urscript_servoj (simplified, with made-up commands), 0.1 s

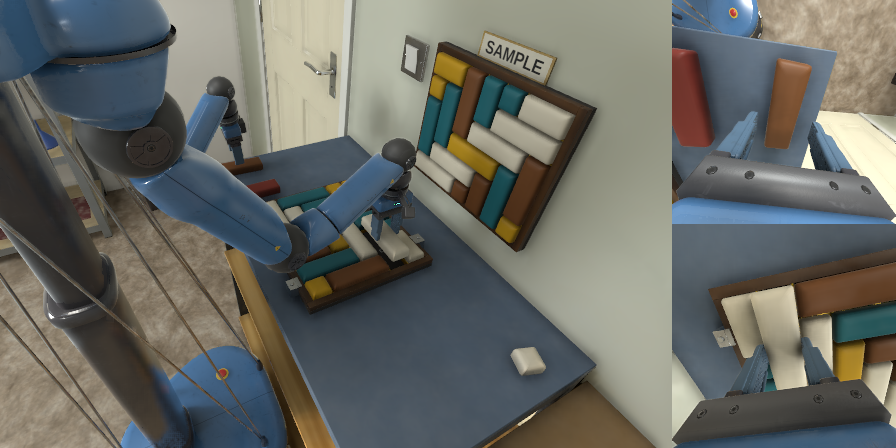R joints -13 25 89 0 -114 -77, 562 -103 84, 0 1 -100, -100 -1 0, 48. L joints 41 -5 126 0 -114 -44, 324 431 70, 9 8 -99, 4 100 8, 71. Torso joints 832. Base. Camera 99 -677 741, 36 66 -66, 89 -45 4
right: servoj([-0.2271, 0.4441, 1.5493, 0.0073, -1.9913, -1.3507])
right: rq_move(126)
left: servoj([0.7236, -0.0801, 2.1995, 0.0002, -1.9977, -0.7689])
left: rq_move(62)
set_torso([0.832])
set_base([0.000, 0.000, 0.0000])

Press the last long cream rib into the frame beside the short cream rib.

right: servoj([-0.2291, 0.4364, 1.5246, -0.0017, -1.9608, -1.3613])
right: rq_move(152)
left: servoj([0.7217, -0.0746, 2.1899, -0.0054, -2.0004, -0.7788])
